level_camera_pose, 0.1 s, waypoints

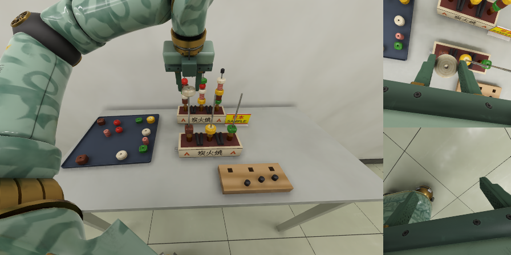R 504 679 -76, 0 100 0, 87 0 -50, 110. L -9 165 369, -2 92 39, 100 0 4, 40. Base. Head 30 42. Camera 1277, 0 67 74, 100 0 0
R626670231500600500587500450110 L498541342498592539600500504040 B500500500 E500500

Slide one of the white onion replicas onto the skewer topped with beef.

L498542346498592539600500505037 B500500499 E499500
